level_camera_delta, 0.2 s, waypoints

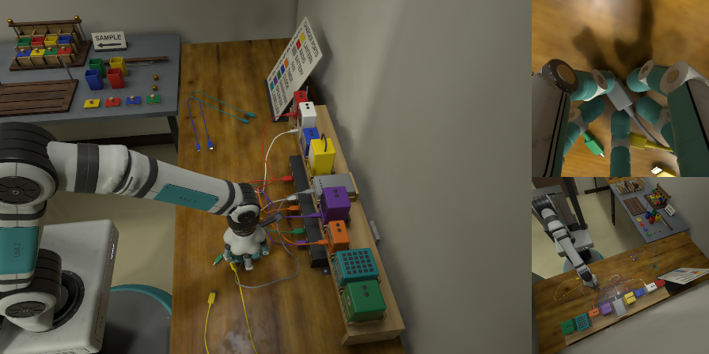R -45 888 439, 1 100 1, -43 1 -90, 28, tips 0 -21 146, 21 -7 146, 13 18 146, -13 18 146, -22 -7 147. Base. Camera 906, 1 78 63, 100 -1 0

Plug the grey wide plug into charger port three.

R498506495500495500507t500493502i503499500m502502500r499502500l497499500 B500500500
